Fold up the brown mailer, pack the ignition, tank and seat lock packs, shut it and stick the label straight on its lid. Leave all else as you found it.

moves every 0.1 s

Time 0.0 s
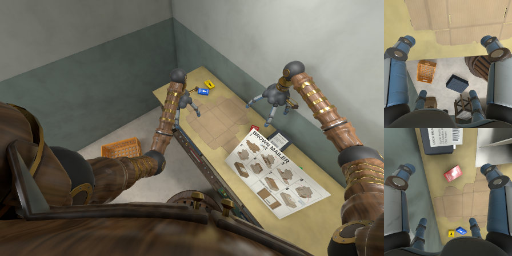C561 R612687388500600500402500521195t500390679i609500679m500609679r391500679e639623287 L485701392500600500598500479196t500610679i610500679m500390679r390500679e459665297

R499499499 L499499499t500503498i498500500m500502500r503500500
Lt500518490i492500502m500506501r508500502
Lt500520489i485500505m500506502r515500505
Lt500520488i485500504m500507501r515500504
Lt500514490i485500504m500506501r515500504
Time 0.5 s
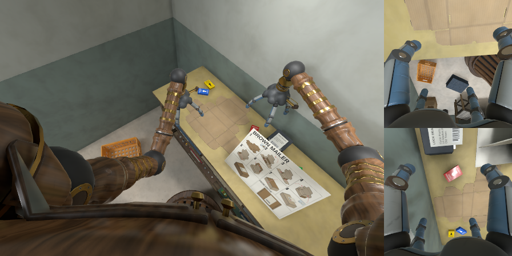C561 R612687388500600500402500521195t500390679i609500679m500609679r391500679e639623287 L485701392500600500598500479196t500633666i595500683m500398680r406500683e459665297

Li484500503r516500503
Li484500502m500505500r516500502
Li484500501m500505500r516500501
Li485500501m500505500r516500501
Li487500501m500505500r516500500
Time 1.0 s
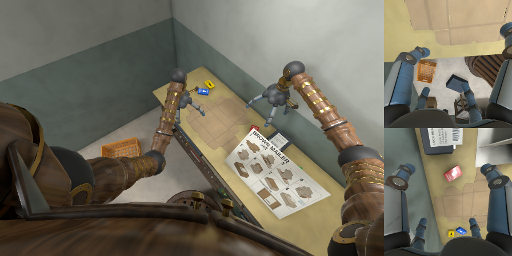C561 R612687388500600500402500521195t500390679i609500679m500609679r391500679e639623287 L485701392500600500598500479196t500639661i571500686m500406681r430500686e459665297

Li488500501m500505500r515500500
Li488500501m500505500r515500499
Li488500500m500505500r513500499
Li488500500m500505500r513500499
Li488500499m500504499r511500499
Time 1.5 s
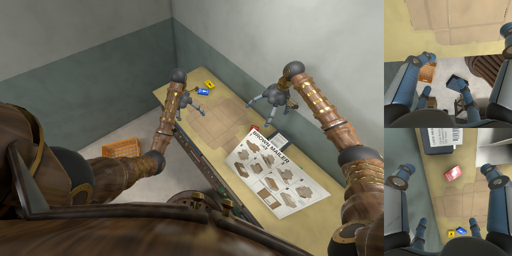C561 R612687388500600500402500521195t500390679i609500679m500609679r391500679e639623287 L485701392500600500598500479196t500639661i555500687m500413681r449500685e459665297

Li488500499m500504499r511500499
L497499499i489500499m500504499r511500499
Li489500499m500504499r511500498
Li489500498m500503499r511500497
Li489500498r511500498
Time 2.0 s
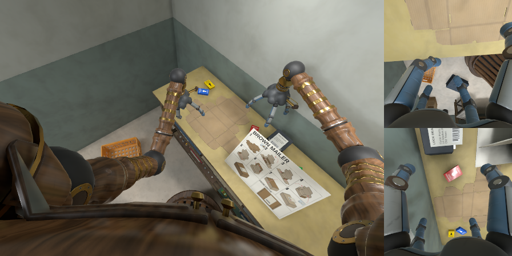C561 R612687388500600500402500521195t500390679i609500679m500609679r391500679e639623287 L484701392500600500598500479196t500639661i536500685m500420679r467500682e459665297

L499500499i489500498r510500498
Lt500501499i489500498r510500498
Lt500504498i489500497r508500497 B502505497
Li488500496r505500498 B504513491
Lt500504498i490500496 B507521485
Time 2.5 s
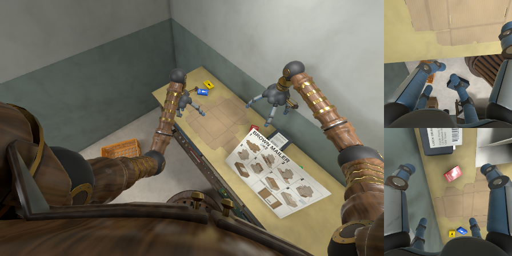C561 R611687388500600500402500521195t500390679i609500679m500609679r391500679e639623288 L483701393500600500598500479196t500641660i519500681m500420679r479500679e458666297

Lt500506496 B510529480
L497500500t500506496i497500499 B514537475
B516544470
Lt500500499 B518549466
R499499499 Lt500498501 B520554462
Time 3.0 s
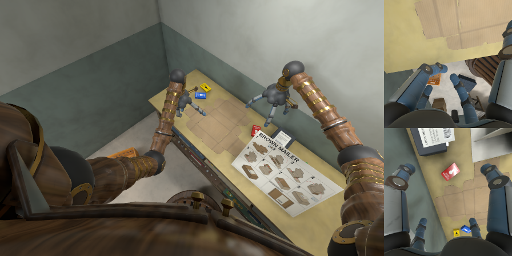C561 R612687388500600500402500521195t500390679i609500679m500609679r391500679e641623288 L484701393500600500598500479196t500647656i515500679m500420679r480500679e460666295

B522558459
Lt500501499 B524562456
B524564455
B525565455
B525564455
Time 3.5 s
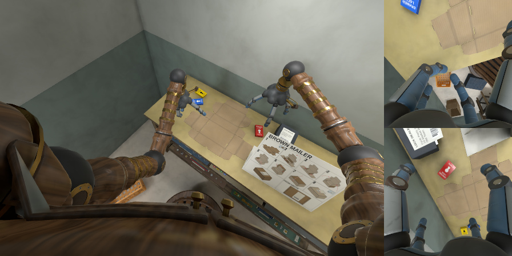C561 R612687388500600500402500521195t500390679i609500679m500609679r391500679e642623288 L484701393500600500598500479196t500647656i515500679m500420679r480500679e461666295

B524563455
B523561457
B522558459
B520554462
B517549466
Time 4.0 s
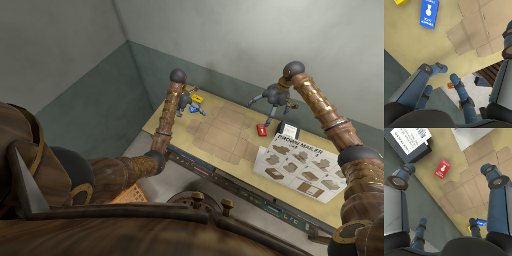C561 R612687388500600500402500521195t500390679i609500679m500609679r391500679e642623287 L485701392500600500598500479196t500647656i515500679m500420679r480500679e461665295

B515542471
B513535475
B510528480
B507520486
B504512492
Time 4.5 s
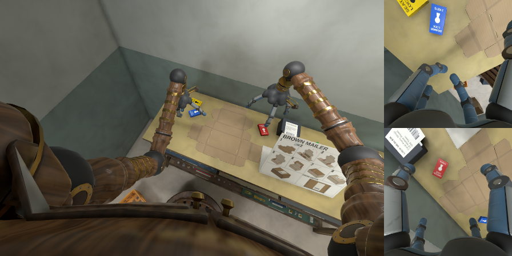C561 R613687388500600500402500521195t500390679i609500679m500609679r391500679e641623286 L485702392500600500598500479196t500647656i515500679m500420679r480500679e460666296

hold
hold
B500500500
R500503499e498502504 L500502499e501502504
R498510500e498509504 L498510500e501509504
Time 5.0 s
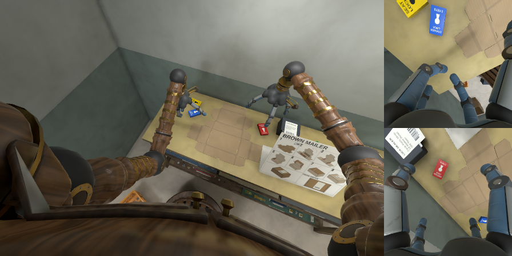C561 R612687388500600500402500521195t500390679i609500679m500609679r391500679e639622287 L484701392500600500598500479196t500647656i515500679m500420679r480500679e458665297

R497517500e498517504 L498519500e501516503
R498522500e498521503 L498524500e501520502
R499524499e498522502 L499524499e501521502
R500522498e498521502 L500522499e500520502
R500516498e499518503 L500516499e501519504
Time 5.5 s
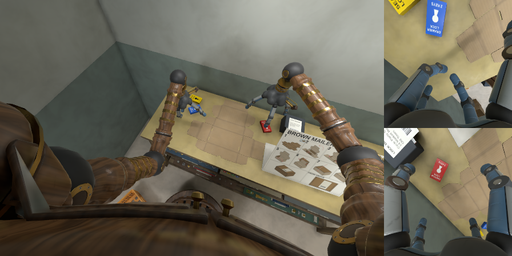C561 R612689388500600500402500521195t500390679i609500679m500609679r391500679e639622287 L484703392500600500598500479196t500647656i515500679m500420679r480500679e458665296

R499507499e500512504 L498508499e501513504
hold
hold
L499500499
hold
Rt500502500i505500498r495500498
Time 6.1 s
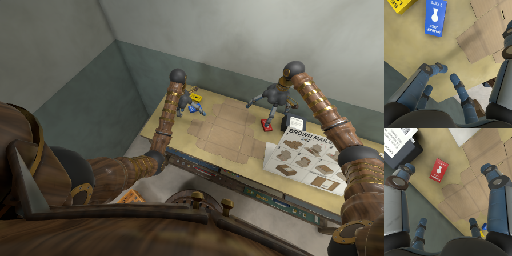C561 R612687388500600500402500521195t500390679i609500679m500609679r391500679e639623287 L484701392500600500598500479196t500647656i515500679m500420679r480500679e459666297

Rt500506502i511500495r489500495
Rt500523507i511500495r489500495
Rt500524507i510500495r490500495
Rt500524505i507500496r493500496
Rt500524503
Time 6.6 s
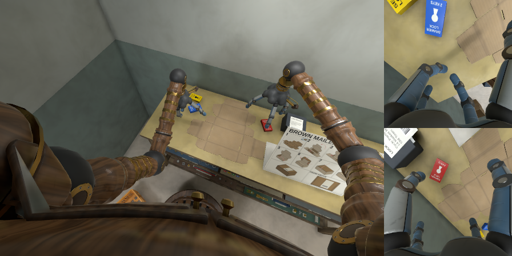C561 R612687388500600500402500521176t500414686i622500673m500609679r378500673e639623287 L484701392500600500598500479196t500647656i515500679m500420679r480500679e459665297

Rt500524502
Rt500524500
Rt500524499
Rt500524497
Rt500524495
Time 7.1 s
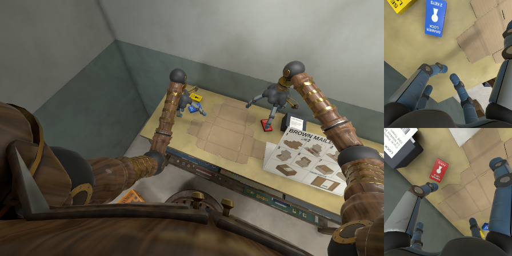C561 R612687388500600500402500521138t500452687i625500671m500609679r375500671e639623287 L484701392500600500598500479196t500647656i515500679m500420679r480500679e459666297

Rt500527491
Rt500528487
Rt500524488
Rt500519490
R498499499t500516492
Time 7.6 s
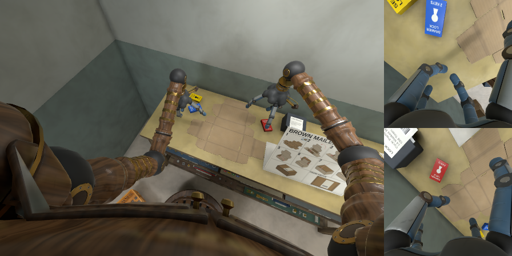C561 R612687388500600500402500521094t500496671i625500671m500609679r375500671e639623287 L484701392500600500598500479196t500647656i515500679m500420679r480500679e459666297

R498498498t500515491
R498498498t500515490
Rt500511492
hold
hold
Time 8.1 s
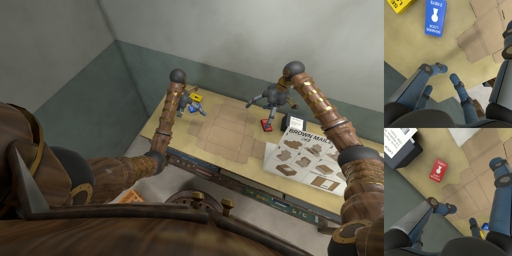C561 R612687388500600500402500521073t500517658i625500671m500609679r375500671e639623287 L484701392500600500598500479196t500647656i515500679m500420679r480500679e459666297

hold
L500499499
L501499500500501499500
L503498501500503498500
L505498502500504497500
L508497503501504496500e496498507
